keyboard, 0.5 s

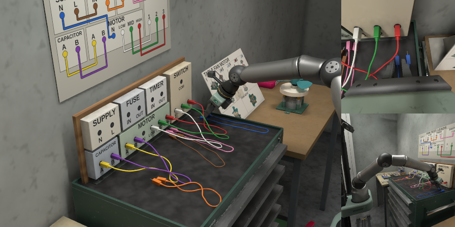R 125 738 1536, -50 82 29, 50 0 87, 19. Camera 1732, -1 43 90, 100 3 0

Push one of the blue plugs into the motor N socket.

> a9 f15 w2
